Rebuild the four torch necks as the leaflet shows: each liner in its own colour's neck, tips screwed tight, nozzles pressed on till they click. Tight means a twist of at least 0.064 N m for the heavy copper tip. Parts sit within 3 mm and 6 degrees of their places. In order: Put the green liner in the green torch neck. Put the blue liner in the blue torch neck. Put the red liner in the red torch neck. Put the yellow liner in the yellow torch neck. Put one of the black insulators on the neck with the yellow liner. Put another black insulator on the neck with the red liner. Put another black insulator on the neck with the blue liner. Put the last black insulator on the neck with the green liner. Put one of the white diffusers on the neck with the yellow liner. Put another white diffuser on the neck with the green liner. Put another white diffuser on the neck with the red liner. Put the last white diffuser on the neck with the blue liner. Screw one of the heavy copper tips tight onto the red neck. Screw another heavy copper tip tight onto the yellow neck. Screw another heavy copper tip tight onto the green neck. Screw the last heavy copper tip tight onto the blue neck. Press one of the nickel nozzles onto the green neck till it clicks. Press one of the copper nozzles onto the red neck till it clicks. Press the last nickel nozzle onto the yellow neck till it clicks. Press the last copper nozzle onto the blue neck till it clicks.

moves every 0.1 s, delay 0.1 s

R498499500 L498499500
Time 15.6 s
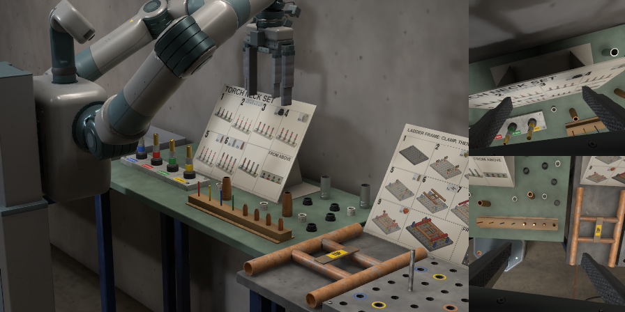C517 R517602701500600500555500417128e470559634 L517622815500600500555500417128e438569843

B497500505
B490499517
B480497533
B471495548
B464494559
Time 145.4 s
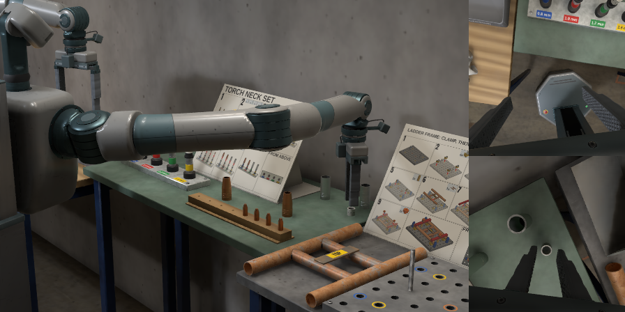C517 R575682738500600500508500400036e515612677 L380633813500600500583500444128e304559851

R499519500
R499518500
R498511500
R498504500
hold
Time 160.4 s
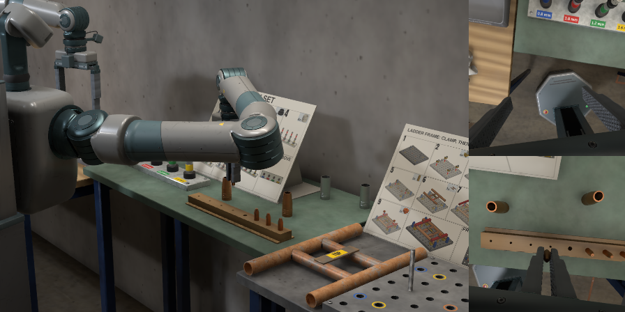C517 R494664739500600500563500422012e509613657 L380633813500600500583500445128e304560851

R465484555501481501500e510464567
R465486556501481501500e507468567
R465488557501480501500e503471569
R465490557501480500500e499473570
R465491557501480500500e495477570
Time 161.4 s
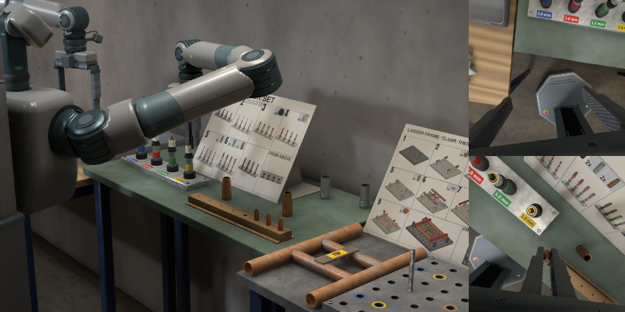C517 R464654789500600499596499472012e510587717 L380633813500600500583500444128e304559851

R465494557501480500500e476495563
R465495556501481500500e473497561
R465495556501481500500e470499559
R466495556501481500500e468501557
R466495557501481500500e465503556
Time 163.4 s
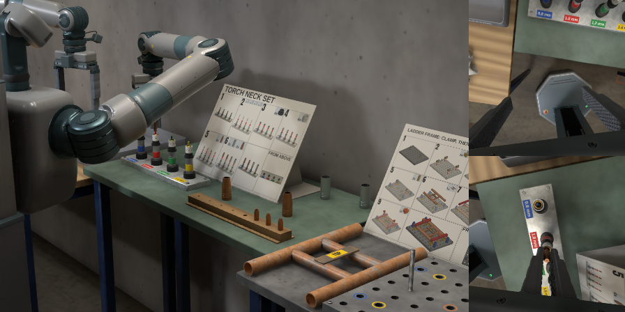C517 R433656841500600500594500534012e482589771 L379633814500600500583500445128e304559851

R500505499500522500500
R500501498500543500500e497492499
R500500499500559500500
R500500499500564500500
R500500499501565500500e495486498
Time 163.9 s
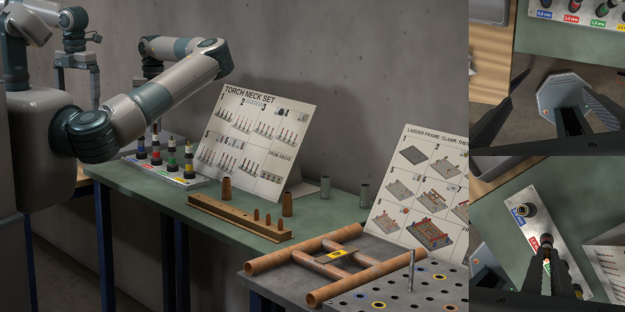C517 R433658841500600500600500493012e481588771 L379633814500600500583500444128e304559851

R500500498501565500500
R500500498501566500500e493484498
R500500498500566500500
R500500498500566500500e491484498
R500500498500565500500
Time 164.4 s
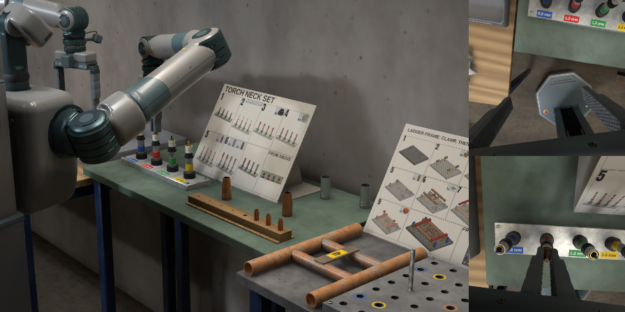C517 R434659841500600500547500412012e479581770 L379634814500600500583500445128e304559851

R500500498500565500500
R500500499500565500500e489482498
R500500499501566500500
R499500499501566500500
R499500499500565500500e485481499
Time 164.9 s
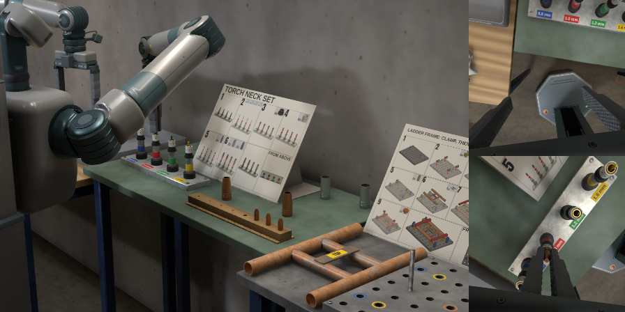C517 R434659841500600500451500413012e474573768 L379633814500600500583500444128e304559851

R499500499500565500500
R499500499500565500500
R500500499501566500500
R500500499500565500500e477480500
R500500499500565500500
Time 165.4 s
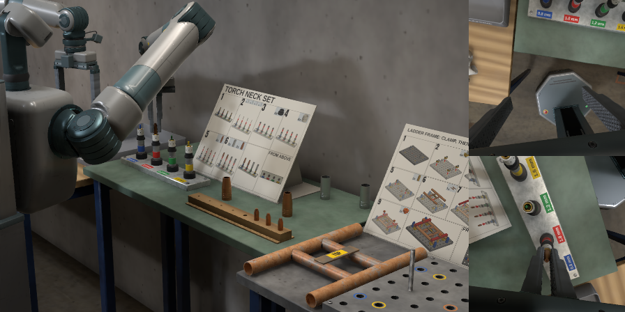C517 R433659841500600500400500495012e467564767 L379633813500600500583500444128e304559851

R500500499500565499500
R500500499500566499500
R500500499500566499500
R500500499500566500500
R500500499500565500500
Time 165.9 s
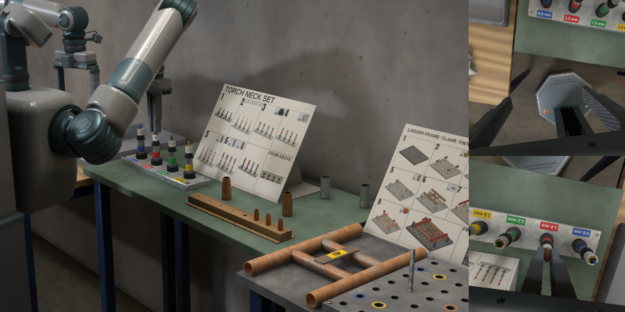C517 R433659841500600500442500582012e456555767 L379633814500600500583500444128e304559851

R500500499500565500500e464485505
R500500499500565500500
R500500499500562499500e474493505
R500500499500543499500
hold
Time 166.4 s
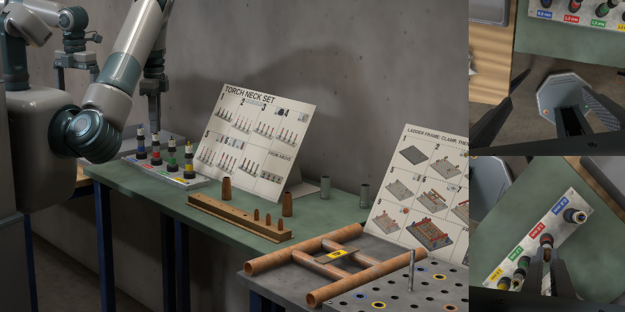C517 R433659841500600500537500593012e442548768 L379633814500600500583500444128e304559851

R500500499500506500500
hold
hold
R500500499500499500510
hold
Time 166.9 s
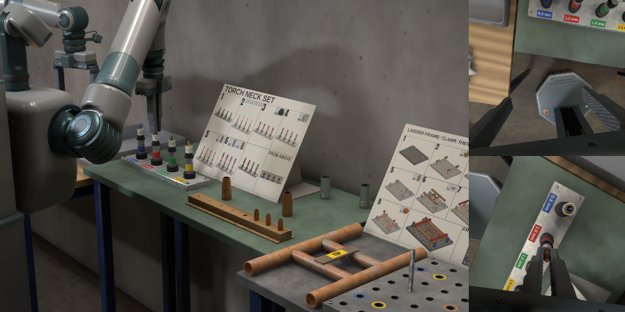C517 R433659841500600500554500584012e441547768 L379633814500600500583500444128e304559851

hold
hold
R500498498500496500500e507504501
R500499498500477500500e533515500
R500500498500455500500e561531500
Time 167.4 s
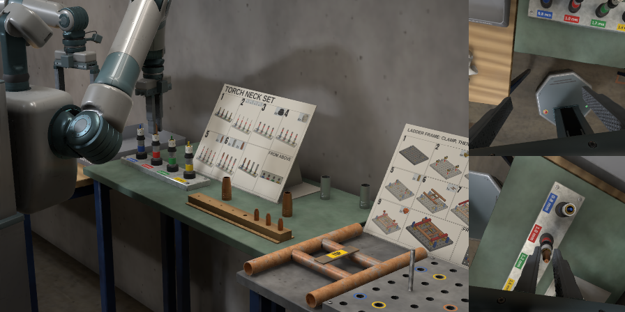C517 R433659841500600500553500585022e441548768 L379633814500600500583500445128e304559851

R501500499500439500500e571543500
R503499500501434500500
R502498500501433500500
R500498499500433500500
R499498498500433500500
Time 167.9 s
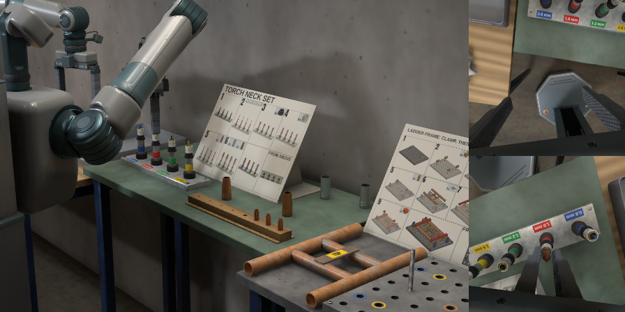C517 R434659841500600500472500596022e464561767 L380634814500600500583500444128e304559851

R499499499500432500500
R500499499500432500500
R500500499500432500500e515523505
R500499499500433500500
R500499499500433500500
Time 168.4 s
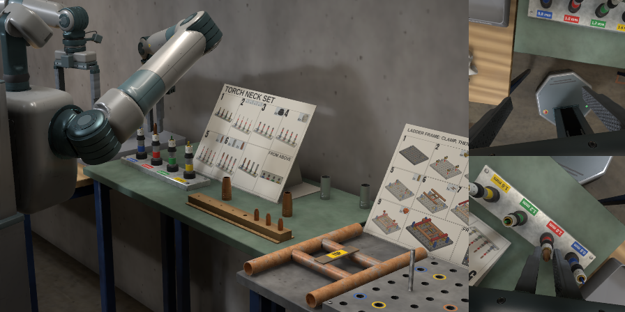C517 R433659841500600500403500524022e473572768 L379633814500600500583500444128e304559851

R500499498500432500500
R500500498500432500500e509519504
R500499499500432500500
R500499499500432500500
R500499499500432500500
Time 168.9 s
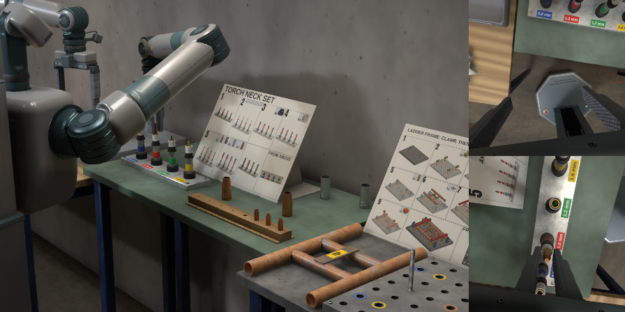C517 R433659841500600500430500428022e478580769 L380633814500600500583500444128e304559851

R500499499500432500500
R500499499500432499500e504517505
R499499499500433499500
R499499498500433499500
R500499498499436500500
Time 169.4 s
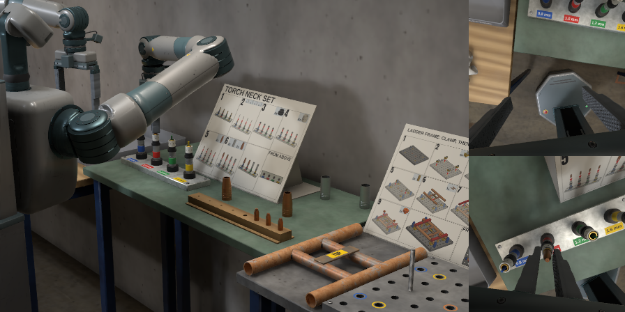C517 R433659841500600500527500404022e481588771 L379633814500600500583500444128e304559851

R500499499499455500500
R500499499500477500500e500504502
hold
R500499498500499500485
hold
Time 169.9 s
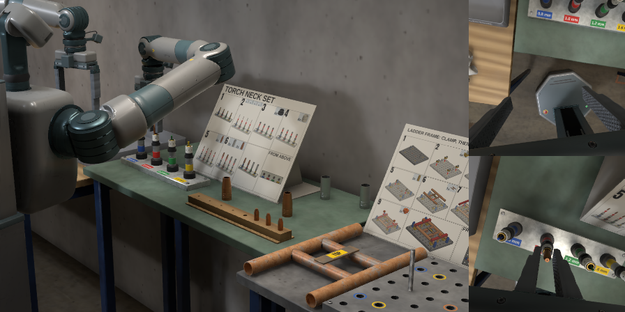C517 R433658841500600500577500436022e482591771 L379633814500600500583500444128e304559851

hold
hold
R500500499500504500500
R500500499500523500500
R500500499500545500500
R500500499500561500500e495488499
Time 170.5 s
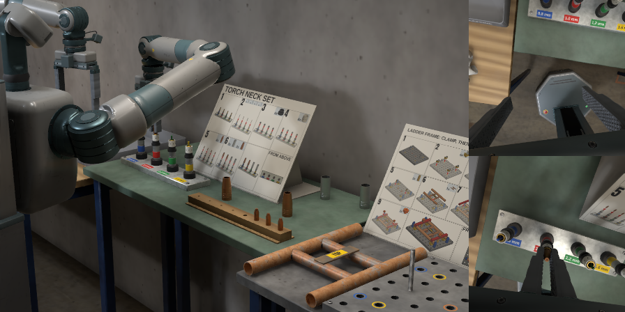C517 R433658841500600500571500430012e482591771 L379633814500600500583500444128e304559851

R500500499500566500500
R500500499500567500500
R500500499500568500500e493485499
R500500499501568500500
R500500499501568500500
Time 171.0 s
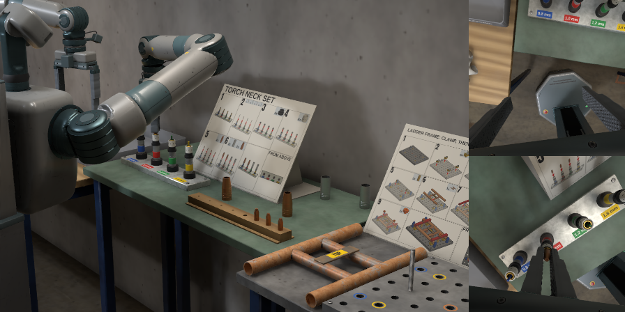C517 R433658841500600500482500402012e480585770 L379633814500600500583500444128e304559851

R500500499500568500500
R500500499500568500500e490483499
R500500499500568500500
R500500499500568500500
R500500499500568500500e486481499
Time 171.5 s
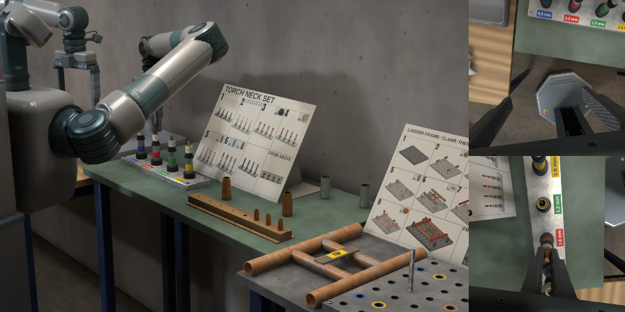C517 R433659841500600500406500466012e477577769 L379633814500600500583500444128e304559851

R500500499500568500500
R500500499500568499500
R500500499500568499500
R499500499500567500500
R499500499500567500500e479479500
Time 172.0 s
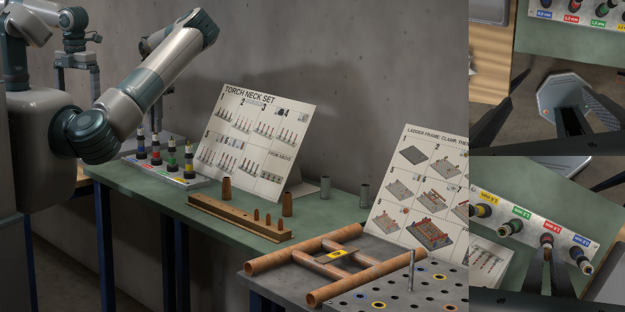C517 R433659841500600500424500565012e470568768 L379633813500600500583500444128e304559851

R499499499500568500500
R499499499500568499500
R499499499500568499500
R499499499500564500500
R499499499500545500500
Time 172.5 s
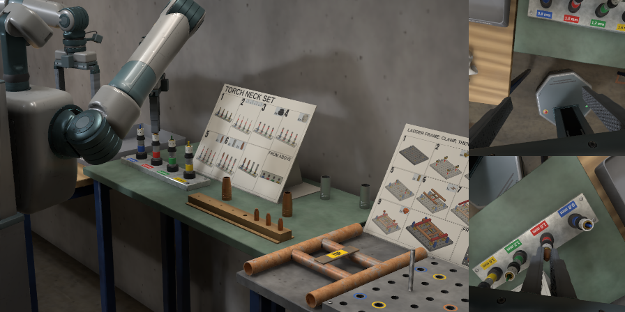C517 R433659841500600500517500599012e460558767 L380633814500600500583500444128e304559851

hold
hold
hold
hold
R500499499500500500510
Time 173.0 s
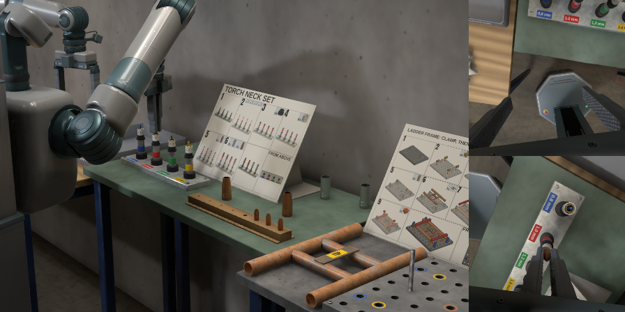C517 R433659841500600500554500584012e456554767 L380633814500600500583500444128e304559851

hold
R500499499
R500499499
R500499499500487500500e513511502
R500499499500465500500
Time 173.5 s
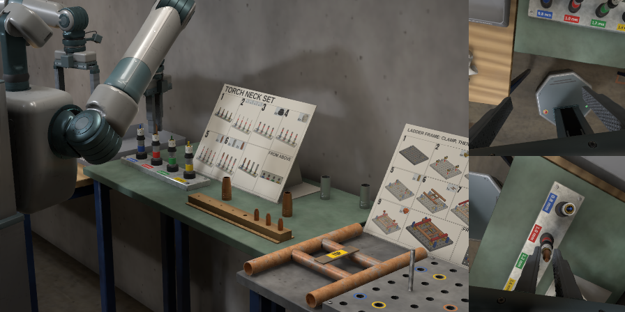C517 R433659841500600500554500584022e456555767 L379633814500600500583500445128e304559851

R500499499500445500500
R501500499500435500500
R501499499501433500500
R500499498501433500500
R500499498500432500500
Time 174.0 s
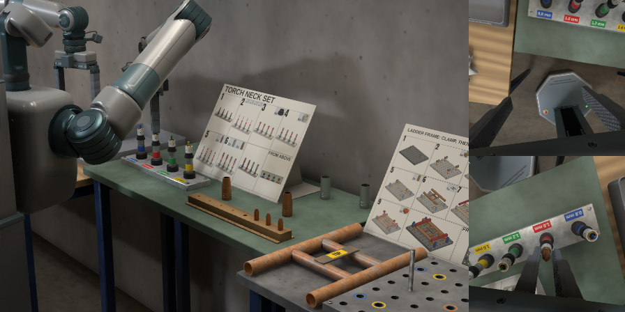C517 R433659841500600500472500596022e466563768 L379633814500600500583500444128e304559851

R500500498500432500500
R500500499500432500500
R500499499500433500500
R500499499500432500500
R500499499500432500500e510521505
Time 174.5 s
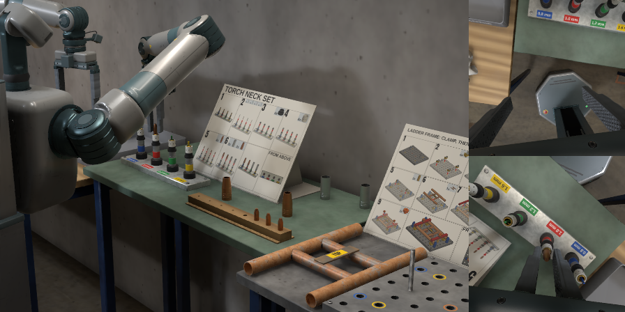C517 R433659841500600500403500524022e475573768 L379633814500600500583500444128e304559851

R500500499500432500500
R499500499500432500500
R500500498500432500500
R500499498500433500500e506518505
R500499499500433500500
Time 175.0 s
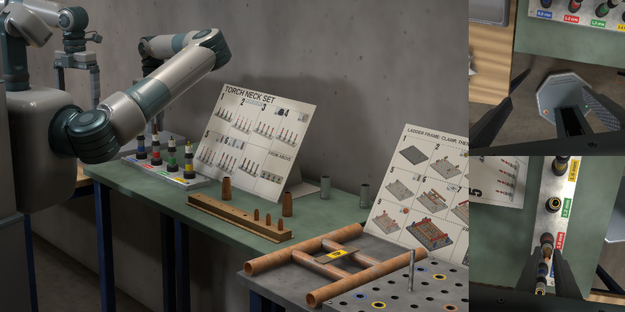C517 R433659841500600500430500428022e479582770 L379633814500600500583500444128e304559851

R500499499500432499500
R499499499500432500500
R500500498500432500500e504516504
R500500498500432500500
R500499499500432500500
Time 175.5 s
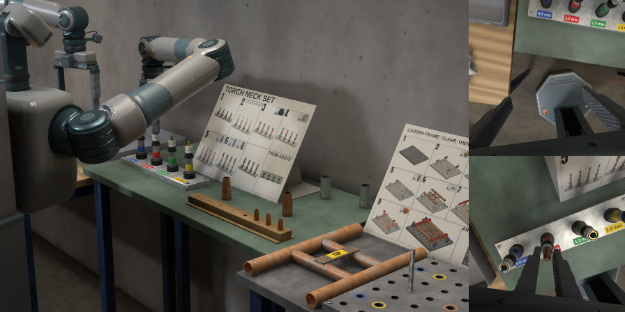C517 R433659841500600500527500404022e482589771 L379633814500600500583500444128e304559851

R500499499500445499500
R500499499500467499500
hold
hold
R500499499500500500485
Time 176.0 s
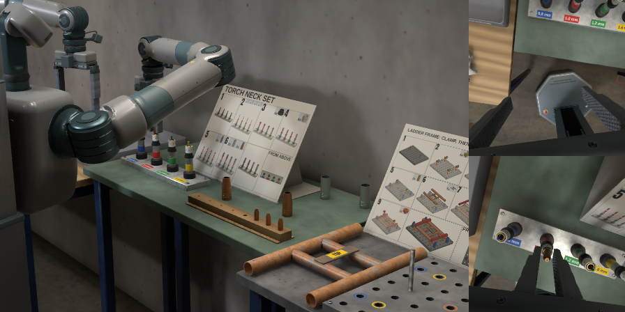C517 R433659841500600500577500436022e483594772 L379633814500600500583500444128e304559851

hold
hold
hold
R500500499500512500500
R500500499500534500500e497493500
R499500499500554500500
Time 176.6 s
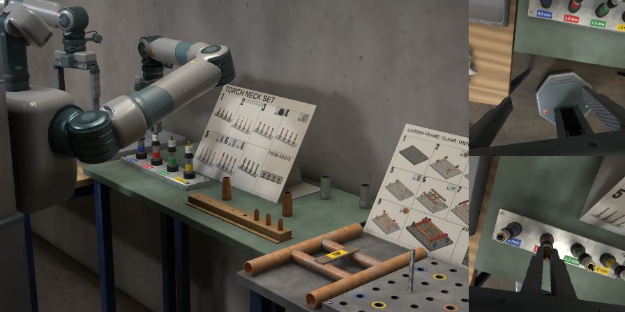C517 R433659841500600500575500433012e483593772 L379633814500600500583500444128e304559851

R499500499500565500500
R500500499501567500500
R500500499501568500500e495486498
R500500499501568500500
R500500499501568500500
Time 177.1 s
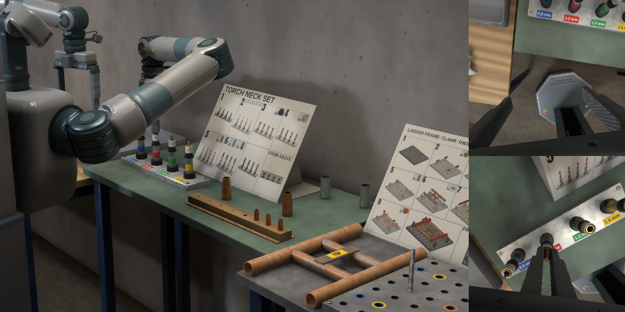C517 R433659841500600500492500400012e481588771 L379633814500600500583500444128e304559851

R500500499501568500500e493484498
R500500499501568500500
R500500499501568500500
R500500499501568500500
R500500499501568500500e489482499
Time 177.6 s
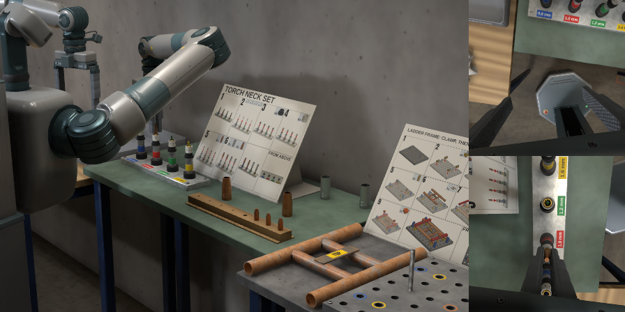C517 R433659841500600500410500457012e478580770 L379633814500600500583500445128e304559851

R500499499500568500500
R500499499500567500500
R500499499500567500500
R500499499501568500500e483479499
R500499499500568500500
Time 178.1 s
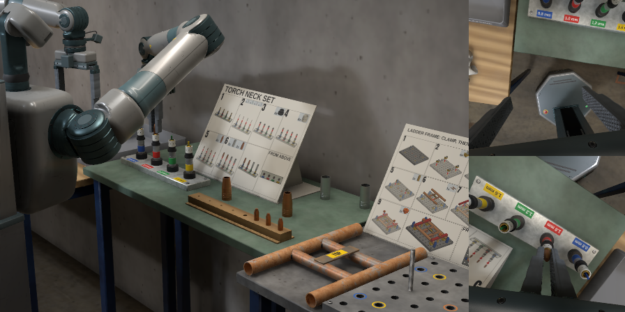C517 R433659841500600500417500556012e474572768 L379633814500600500583500444128e304559851

R500499499500568500500
R500499499500568499500
R500499499500568499500
R500499499500568499500
R500499499500555500500
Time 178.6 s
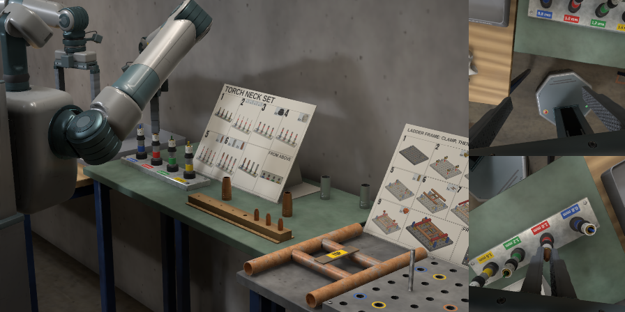C517 R433659841500600500507500600012e465562767 L379633814500600500583500444128e304559851

R500499499500533500500
hold
hold
hold
hold
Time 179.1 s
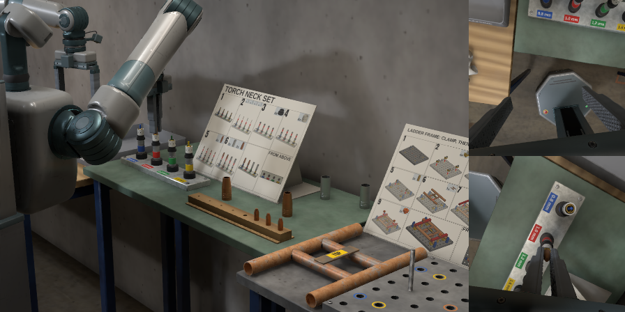C517 R433659841500600500554500584012e460558767 L379633814500600500583500444128e304559851

R500499499500500500510
R500499499500500500509
hold
hold
R500499499500489500500
R500499499500468500500
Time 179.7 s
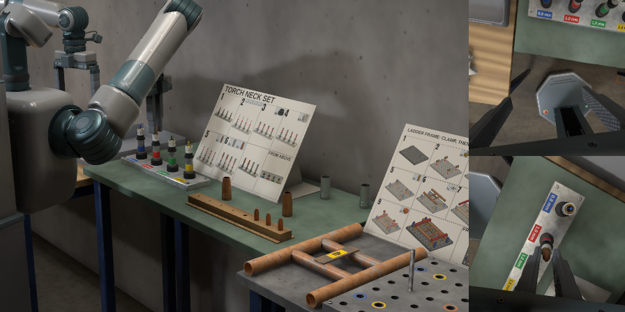C517 R433659841500600500554500584021e460558767 L379633814500600500583500445128e304559851

R500499499500449500500
R500500498500440500500e520519503
R500500499501438500500
R500500498500437500500
R500499498500437500500
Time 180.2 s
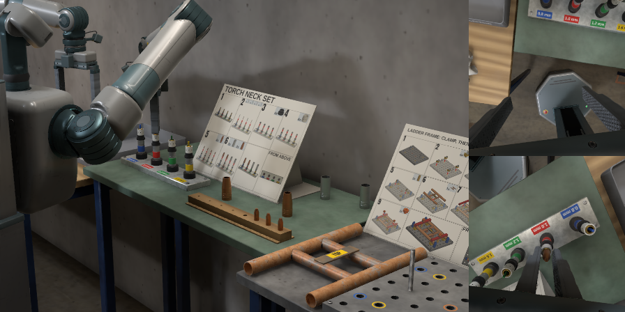C517 R433659841500600500487500599021e467564768 L380633814500600500583500444128e304559851

R500499499500437500500
R500499499500437500500
R500500499500437500500e512520503
R500499499500437500500
R500499499500437500500
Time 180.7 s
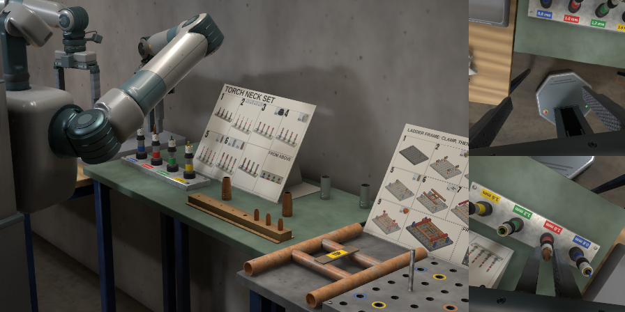C517 R433659841500600500411500545021e474573769 L379633814500600500583500444128e304559851

R500499499500437500500
R500500499500437500500
R500500498500437500500e508518504
R499499499500437500500
R500499498500437500500
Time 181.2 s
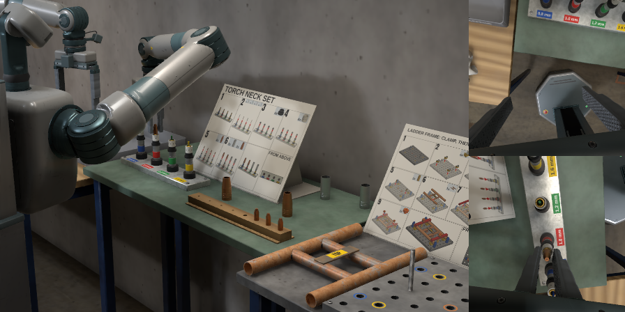C517 R433659841500600500412500452021e479581770 L379633814500600500583500444128e304559851

R500499499500437500500
R500500499500437500500e505516503
R500499499500437500500
R499499499500437500500
R500499498500437500500
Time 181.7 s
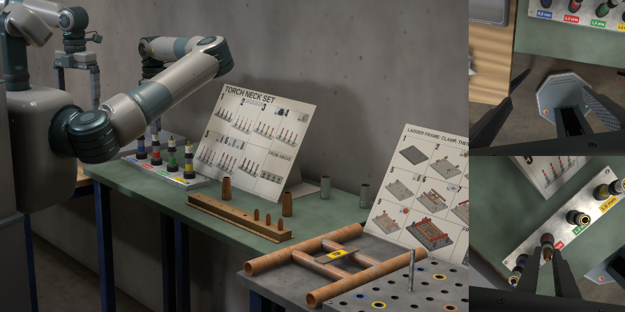C517 R433659841500600500490500401021e481588771 L379634814500600500583500444128e304559851

R500500499500437500500
R500500498500437499500e501511504
R500500499500437499500
R499498499500437499500
R500499499499448500500
